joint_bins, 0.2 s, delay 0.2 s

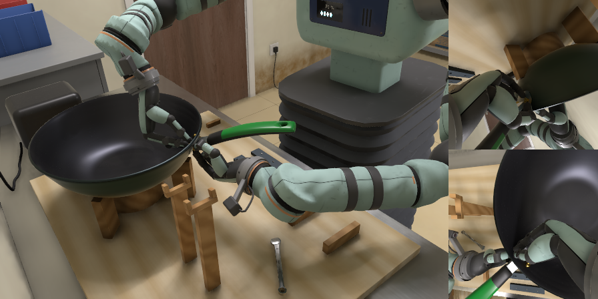R joints 70 40 -56 81 123 -92 128, 508 -32 1018, -42 78 -46, 44 -27 -86, 0, tips 12 34 104, 18 41 105, 3 39 105. L joints 34 24 -31 82 135 -62 135, 495 -22 1006, 24 -81 53, 24 58 78, 6, tips 15 -24 90, 15 -49 91, 5 -36 57. Torso joints 302. Base. Camera 831 484 1397, -52 -65 -56, -75 66 -7

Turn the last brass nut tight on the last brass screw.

128 128 128 128 128 128 128 1 128 128 128 128 128 128 128 128 128 132 126 125 115 151 112 145 18 128 127 128 128 128 128 128 128 128 128 128 128 128
